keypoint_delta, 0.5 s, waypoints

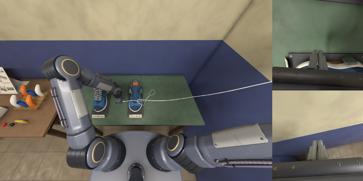R 634 170 231, 64 77 -9, -14 0 -99, 3. L -131 713 401, 8 99 10, 1 -10 99, 3. Base. Head 0 54. Camera 803, 0 81 59, 100 0 0

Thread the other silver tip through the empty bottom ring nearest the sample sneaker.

R499500500500499496501499505 L444557509480504471482499480
